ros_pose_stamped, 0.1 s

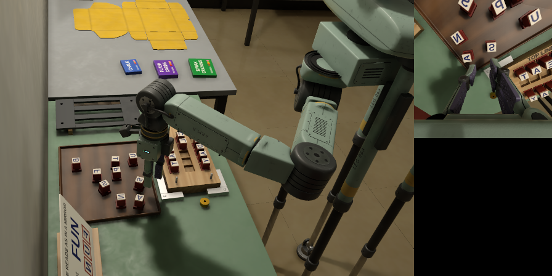R 698 77 86, 0 0 -100, -55 -84 0, 28. Base. Camera 881 838 879, -30 -71 -63, -95 28 14
pose: {position: {x: 0.6979, y: 0.0769, z: 0.0864}, orientation: {x: 0.959, y: -0.285, z: -0.002, w: 0.001}}
gripper: {position: 0.0282}
base: {forward: 0.0000, left: 0.0000, turn_left: 0.000}

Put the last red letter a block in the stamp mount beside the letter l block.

pose: {position: {x: 0.7211, y: 0.0980, z: 0.0740}, orientation: {x: 0.975, y: -0.224, z: 0.002, w: -0.001}}
base: {forward: -0.0001, left: -0.0001, turn_left: 0.000}
